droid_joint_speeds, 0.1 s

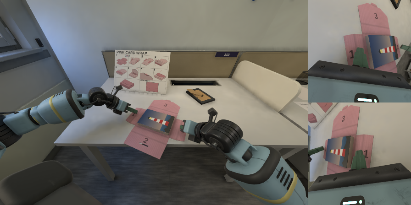R joints 85 17 -55 106 -141 71 55, 579 40 781, 50 54 -68, 33 -84 -43, 0. L joints 79 69 -47 108 -95 48 16, 582 313 779, 53 -49 -70, -33 -87 36, 0. Torso joints 266. Base. Camera 234 36 1179, 72 33 -61, 41 -91 0

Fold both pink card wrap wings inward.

[0.01, 0.25, -0.04, 0.00, 0.39, -0.47, -0.85, 1.00, -0.10, -0.08, 0.17, -0.45, 0.94, 0.19, -1.68, 1.00, 0.000, 0.000, 0.000, 0.00]
